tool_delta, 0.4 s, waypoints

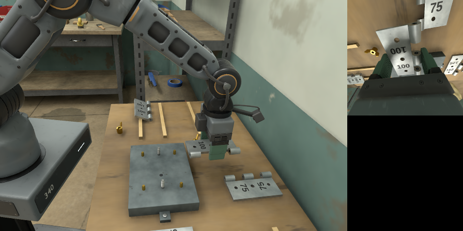R 114 379 481, 1 100 1, 16 1 -99, 68. Base. Camera 1319, 2 52 85, 100 -3 0

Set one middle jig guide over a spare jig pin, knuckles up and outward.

R388563497500500503489 B500500500
